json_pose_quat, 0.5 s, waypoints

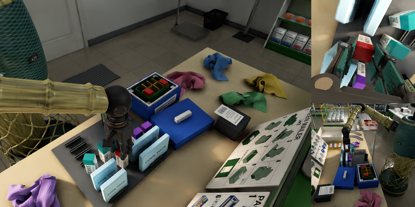R 773 -302 130, 1 0 -100, -94 35 -1, 35. Base. Camera 968 -676 756, -16 70 -69, 96 28 6
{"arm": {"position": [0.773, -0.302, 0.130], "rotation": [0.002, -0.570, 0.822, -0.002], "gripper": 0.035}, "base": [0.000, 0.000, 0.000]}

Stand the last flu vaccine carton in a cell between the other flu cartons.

{"arm": {"position": [0.774, -0.291, 0.236], "rotation": [0.002, -0.570, 0.821, -0.003], "gripper": 0.029}}
